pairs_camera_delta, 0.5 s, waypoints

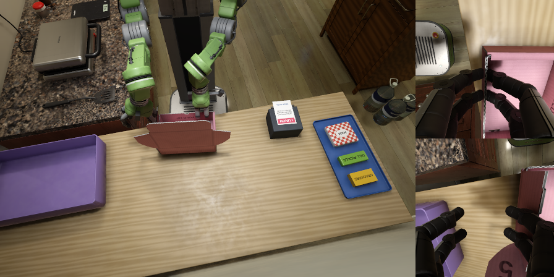R -262 -63 877, -25 42 87, 97 9 24, 59, tips 19 -37 146, 18 38 147, -18 37 147, -18 -37 146. L -22 -106 985, 4 53 85, 3 85 -53, 0, tips 19 5 145, 18 -7 146, -18 -7 145, -18 5 146. Base. Camera 897, -4 -43 -90

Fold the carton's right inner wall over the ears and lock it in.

R: position x=+52 y=+13 z=+29 rotation rx=+0.4 ry=+13.4 rz=-6.5 grip=+1 thumb thumb_x=+0 thumb_y=+0 thumb_z=+0 index index_x=+0 index_y=+1 index_z=-1 middle middle_x=+0 middle_y=-1 middle_z=+0 ring ring_x=+0 ring_y=+0 ring_z=+0 | L: position x=+0 y=+1 z=+2 rotation rx=+0.1 ry=+0.1 rz=+0.1 thumb thumb_x=-1 thumb_y=-29 thumb_z=-21 index index_x=+1 index_y=+43 index_z=-36 middle middle_x=+1 middle_y=+41 middle_z=-32 ring ring_x=+1 ring_y=-43 ring_z=-36 | base forward=+0 left=+0 turn_left=+0.0
